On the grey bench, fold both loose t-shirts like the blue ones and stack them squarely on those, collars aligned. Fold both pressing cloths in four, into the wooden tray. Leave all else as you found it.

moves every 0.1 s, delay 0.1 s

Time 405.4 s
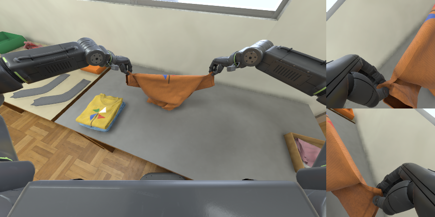C555 R565588368493599513456486589000t513537602i518547605m503546605r489542602l476543591e616548277 L455589371507599512452514414000t514463602i517450606m504452605r489457602l477454592e391540289 E500554

R500478499e498478502 L500477498e501478501
R500471498e499474502 L500471498e501474501
R500466498e499471502 L500466498e501471501
R500465498e499470502 L500466499e501470501
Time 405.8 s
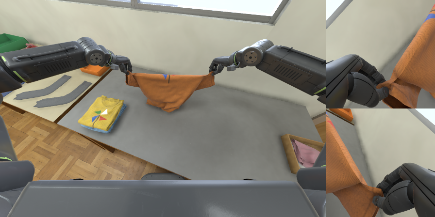C555 R565588368493599513456486589000t513537602i518547605m503546605r489542602l476543591e616546277 L455588371507599512452514414000t514463602i517450606m504452605r489457602l477454592e391538289 E500554

R500466499e498470502 L499467499e501469501
R500469499e498470502 L499469499e501470501
R500470499e498471502 L500470499e501471501
R500471499e498472502 L500471499e501472501
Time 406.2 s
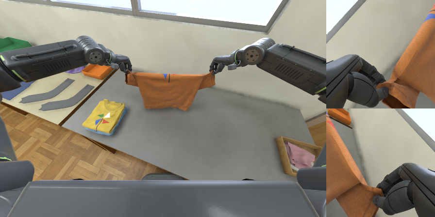C555 R565587368493599513456486589000t513537602i518547605m503546605r489542602l476543591e616548277 L455587371507599512452514414000t514463602i517450606m504452605r489457602l477454592e391539289 E500554

R500472499e498473502 L500472499e501473502
R500472499e498473502 L500472498e501473501
R499473498e498474502 L500473498e501475501
R499476498e499477502 L499476498e501477501
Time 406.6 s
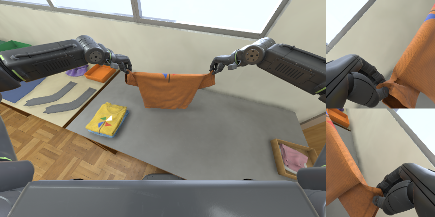C555 R565587368493599513456486589000t513537602i518547605m503546605r489542602l476543591e616547277 L455587371507599512452514414000t514463602i517450606m504452605r489457602l477454592e391539289 E500554

R499476498e499477502 L499476499e501477501
R500477499e498477502 L499477499e501477502
R500473499e498474502 L500473499e501474502
R500471499e498472502 L500471498e501472502
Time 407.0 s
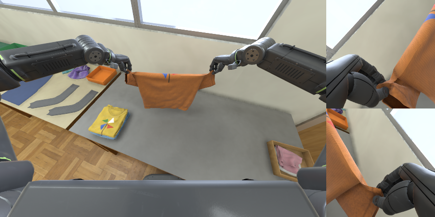C555 R565587368493599513456486589000t513537602i518547605m503546605r489542602l476543591e616547277 L455587371507599512452514414000t514463602i517450606m504452605r489457602l477454592e391539288 E500554

R500469498e498471502 L500469498e501471501
R500472498e499473502 L500473498e501473502
R500475498e499474502 L500475499e502474502
R500479499e498476503 L500479499e502476502
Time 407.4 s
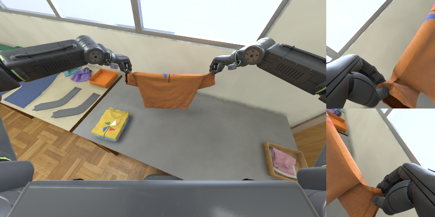C555 R565587368493599513456486589000t513537602i518547605m503546605r489542602l476543591e616547277 L455587370507599512452514414000t514463602i517450606m504452605r489457602l477454592e391539288 E500554

R500484499e498481503 L499484499e501481502
hold
L499495498
R500498498 L500498498
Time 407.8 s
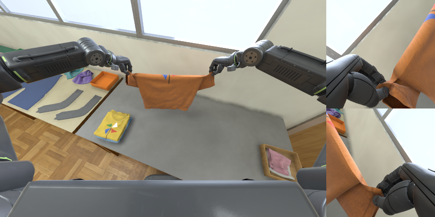C555 R565589368493599513456486589000t513537602i518547605m503546605r489542602l476543591e616549277 L454589371507599512452514414000t514463602i517450606m504452605r489457602l477454592e391540289 E500554

hold
hold
hold
hold
